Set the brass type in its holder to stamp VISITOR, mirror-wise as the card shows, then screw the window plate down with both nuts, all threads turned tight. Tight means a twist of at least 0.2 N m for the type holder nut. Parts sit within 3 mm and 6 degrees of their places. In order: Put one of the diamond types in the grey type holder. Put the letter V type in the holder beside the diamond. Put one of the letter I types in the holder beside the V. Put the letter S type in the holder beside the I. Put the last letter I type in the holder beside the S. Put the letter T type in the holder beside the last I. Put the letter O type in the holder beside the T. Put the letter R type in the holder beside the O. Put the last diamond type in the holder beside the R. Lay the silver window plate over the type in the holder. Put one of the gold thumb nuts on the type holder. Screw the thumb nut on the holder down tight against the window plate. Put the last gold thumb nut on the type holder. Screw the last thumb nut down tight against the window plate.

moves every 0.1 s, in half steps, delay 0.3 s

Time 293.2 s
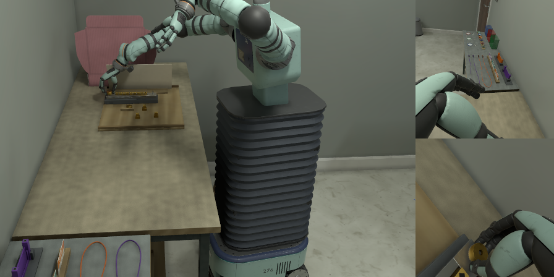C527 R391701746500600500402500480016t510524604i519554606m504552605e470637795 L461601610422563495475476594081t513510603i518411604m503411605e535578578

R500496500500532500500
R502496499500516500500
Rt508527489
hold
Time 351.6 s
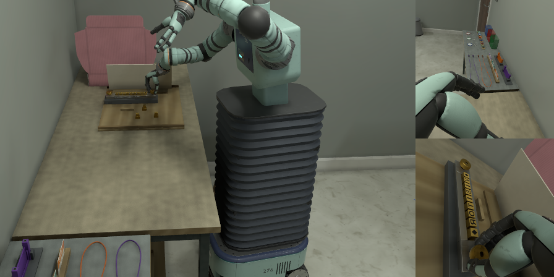C527 R439700751500600499421500561018t513523605i518553606m504555605e497670800 L461601609422563495475476594081t513510603i518411604m503411605e535578578

R502494503500484500500t500498500i500502500m500502500
R501494502501462502500t500496500i500503500m500504500
R503496501500438500500t499497500i500505500m500503500
R503496501500418500500i500503500m500501500
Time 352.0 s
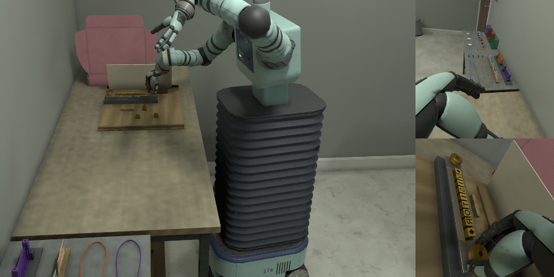C527 R440700751500600500425500566022t514522605i518556606m503557606e497672797 L461601610422563495475476594081t513510603i518411604m503411605e535578578

R503496501500408500500t499500500i500501499
R503496501500404500500
R503496498500404500500
R503496498499404498500
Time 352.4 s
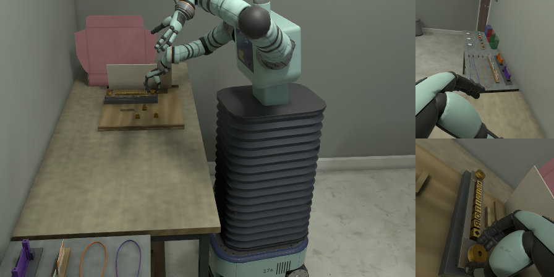C527 R440699751500600500407500536028t513519605i518560606m503560606e500659810 L461601610422563495475476594081t513510603i518411604m503411605e535578578

R504496500497406499500
R501496502497408499500t500501500m500499500
R499496503498420501500t500506500i500496500m500494500
R498496501498438501500
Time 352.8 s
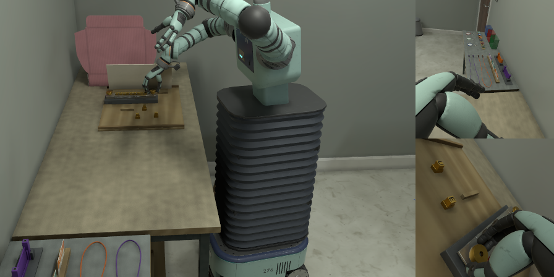C527 R440700751501600501410501456028t513519605i518560605m503559606e503640820 L461601610422563495475476594081t513510603i518411604m503411605e535578578

R500498500498460501500t500505500i500496500m500494500
R502498499498482501500t500500499i500496500m500499499
R502498499500510500500t499500499i500496500
R502500499500536500500t499504499i500499500m500498499
